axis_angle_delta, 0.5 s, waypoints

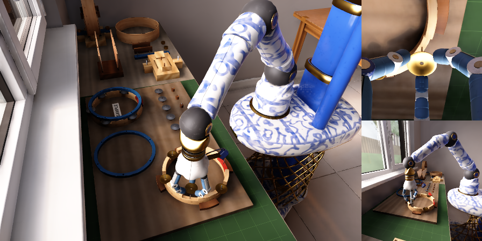R 495 281 98, 0 0 -100, 48 88 0, 33, tips 0 -24 147, 22 12 146, -21 12 147. Base. Camera 667 697 758, -23 -71 -67, -95 30 1

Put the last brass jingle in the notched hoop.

position: 0.0 0.0 -2.3; rotation: -0.34 0.25 -0.91 0.6; gripper: 1.7; thumb: 0.0 0.4 -0.2; index: -0.5 -0.2 -0.1; middle: 0.5 -0.3 -0.2
base: 0.0 0.0 0.0
